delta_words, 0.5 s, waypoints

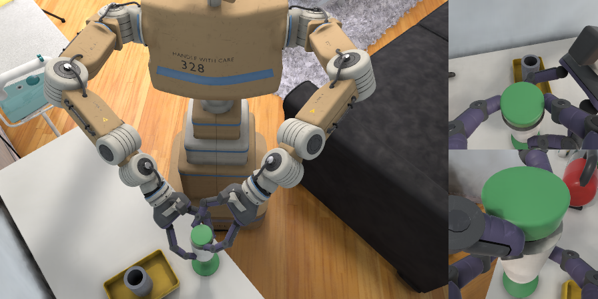R -53 850 261, 59 61 -53, -66 0 -75, 48, tips 0 -33 146, 0 32 147. L -46 775 260, -70 60 -38, -48 0 88, 39, tips 0 27 145, 0 -28 146. Base. Camera 1000, 0 85 53, 100 0 0

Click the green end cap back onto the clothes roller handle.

R right 0 close 15t500503500i500496499 L down 5 close 15t500469487i500544478 B500500500
